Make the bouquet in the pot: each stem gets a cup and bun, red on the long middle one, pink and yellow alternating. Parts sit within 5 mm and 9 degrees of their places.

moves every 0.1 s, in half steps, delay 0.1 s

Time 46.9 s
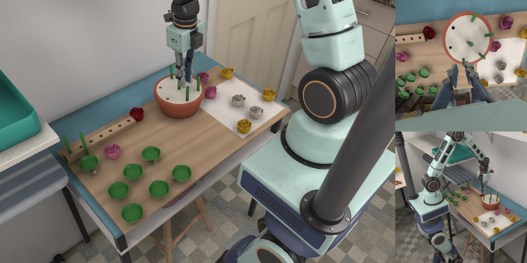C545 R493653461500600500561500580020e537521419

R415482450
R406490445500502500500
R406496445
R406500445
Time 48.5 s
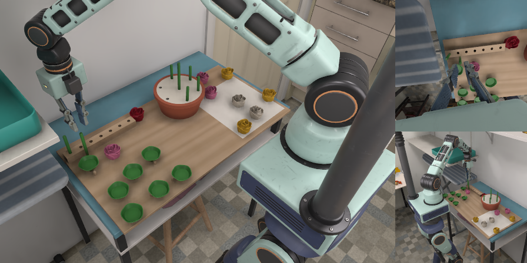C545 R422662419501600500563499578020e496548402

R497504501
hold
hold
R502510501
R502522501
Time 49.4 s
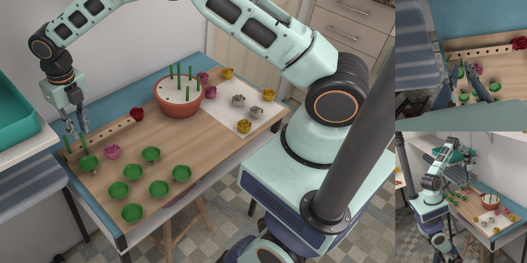C545 R421670419500600500563500578020e493553402

R500514500
R500504500
hold
R500500500500500500480
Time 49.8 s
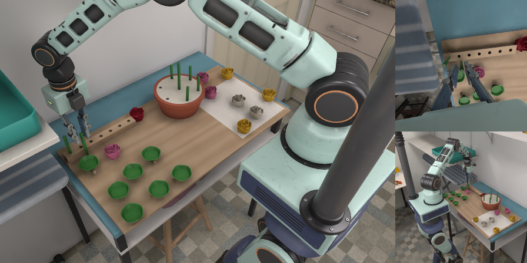C545 R421674419500600500563500578020e492555403

hold
hold
hold
hold
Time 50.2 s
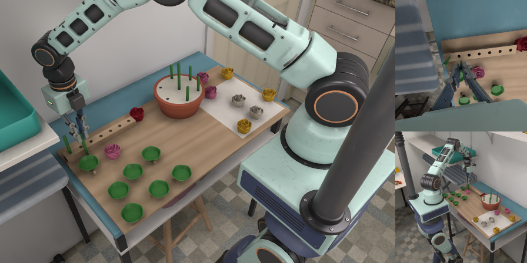C545 R421674419500600500563500578009e492555403

hold
R500494500
R500482500
R500468500
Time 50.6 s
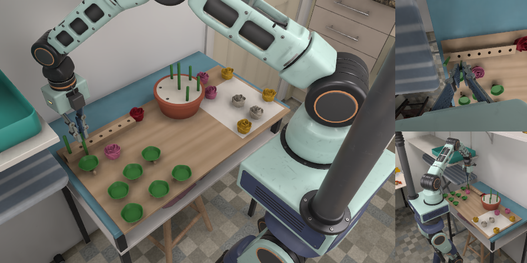C545 R421673419500600500563500578008e492554402

R502456501
R509452509
R518450522
R534450541498502499500
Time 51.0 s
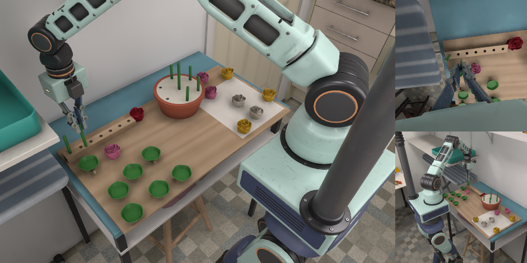C545 R422665419500600500563500578008e495549402

R548448557
R558452568
R561458572
R562464573501502498500
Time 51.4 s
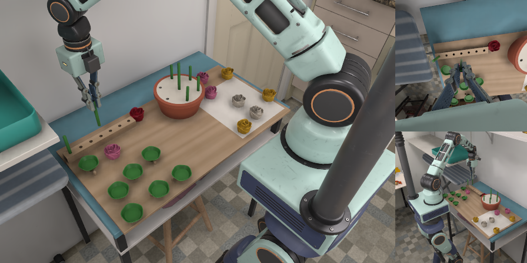C545 R433653433499600500563501577008e503540407

R564466574
R564470574
R565472576
R565476576498502499500
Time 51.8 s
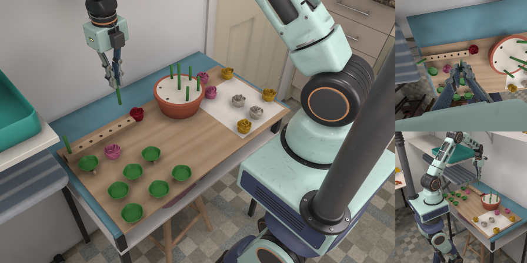C545 R447645449500600500564500577008e513533412

R563480575
R564482578501502498500
R567486577
R562496573
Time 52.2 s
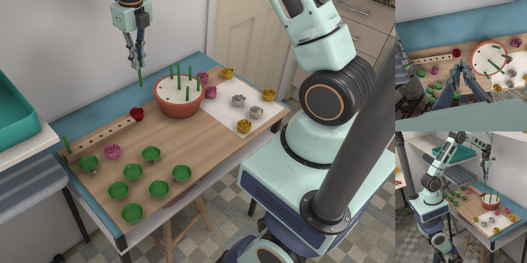C545 R461641466500600500565500576008e522530419

R556506567500502500500
R543514550
R524518527
R510516512
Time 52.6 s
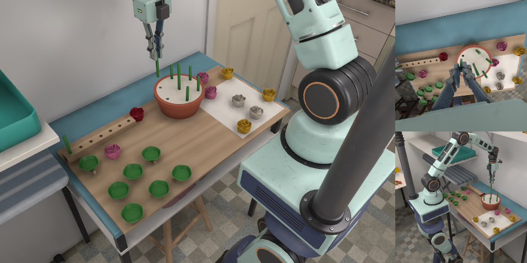C545 R472642478500600499566501575008e527531425

hold
hold
hold
R498512499
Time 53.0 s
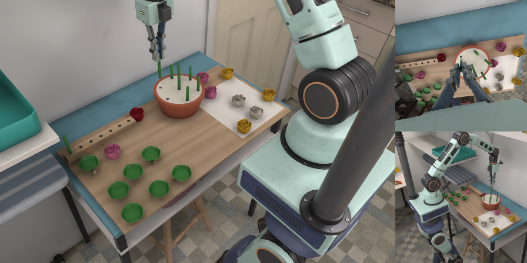C545 R473644480500600500566500575008e527532426

R500524500
R500534500
R500536500
R500532500
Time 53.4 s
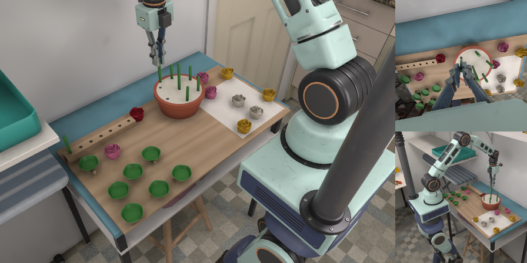C545 R473650480500600500566500575008e526533427

R500526500
R500522500e502510510
R500520500
R500524500
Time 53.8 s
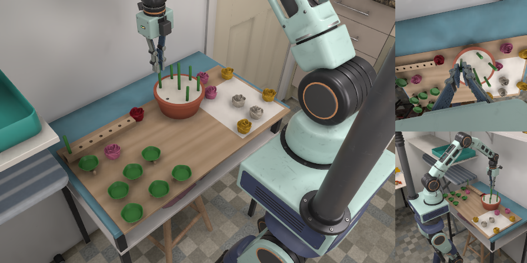C545 R473655480500600500566500575008e525536429

R501532498
R501542498
R501548498
R501544498
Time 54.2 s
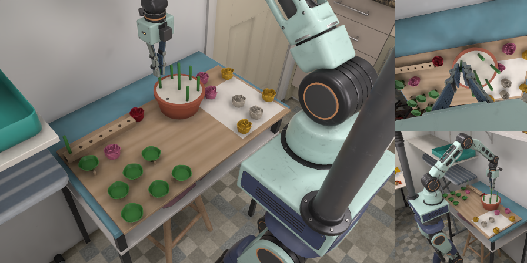C545 R473660480500600500566500575008e524538431

R501538498
R501526498
hold
hold
